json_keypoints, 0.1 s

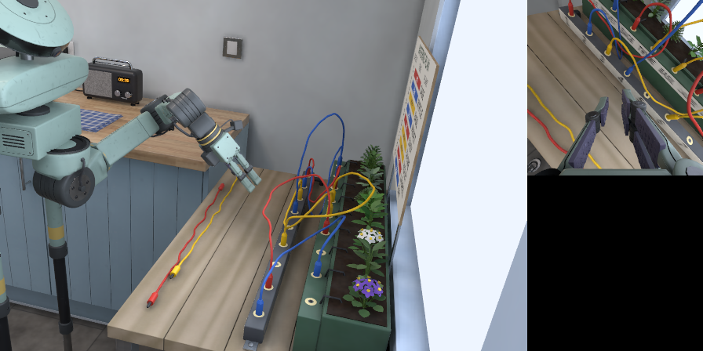R 680 77 116, 61 23 -75, 64 -71 29, 21. Base. Camera 849 -1046 628, -11 91 -40, 98 16 10
{"arm": {"points": [606.4, 48.8, 207.0, 666.7, 91.7, 110.3, 693.1, 62.2, 122.5]}, "base": [0.0, 0.0, 0.000]}

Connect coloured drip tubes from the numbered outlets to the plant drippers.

{"arm": {"points": [596.8, -12.6, 217.1, 641.2, 23.0, 109.5, 671.7, -2.1, 121.6]}}
